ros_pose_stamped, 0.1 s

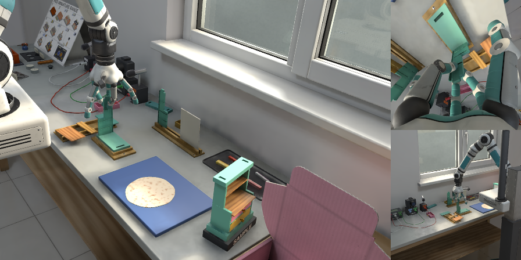R 456 223 905, 3 2 -100, -5 100 1, 2, tips 0 -7 145, 90 -29 145, 5 8 146, -6 8 146, -90 -29 145. Base. Camera -51 -873 1461, 56 68 -47, 80 -60 7
pose: {position: {x: 0.4558, y: 0.2231, z: 0.9049}, orientation: {x: -0.025, y: 1.000, z: 0.008, w: 0.015}}
gripper: {position: 0.0015}
thumb: {thumb_x: 0.0000, thumb_y: -0.0071, thumb_z: 0.1452}
index: {index_x: 0.0896, index_y: -0.0292, index_z: 0.1447}
middle: {middle_x: 0.0046, middle_y: 0.0081, middle_z: 0.1459}
ring: {ring_x: -0.0058, ring_y: 0.0079, ring_z: 0.1463}
little: {little_x: -0.0896, little_y: -0.0290, little_z: 0.1450}
base: {forward: 0.0000, left: 0.0000, turn_left: 0.000}

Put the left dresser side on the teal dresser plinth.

pose: {position: {x: 0.4544, y: 0.2230, z: 0.9039}, orientation: {x: -0.024, y: 1.000, z: 0.006, w: 0.013}}
gripper: {position: 0.0227}
thumb: {thumb_x: 0.0000, thumb_y: 0.0206, thumb_z: 0.1227}
index: {index_x: 0.0893, index_y: -0.0292, index_z: 0.1448}
middle: {middle_x: -0.0107, middle_y: -0.0150, middle_z: 0.1250}
ring: {ring_x: 0.0104, ring_y: -0.0154, ring_z: 0.1253}
little: {little_x: -0.0900, little_y: -0.0293, little_z: 0.1449}
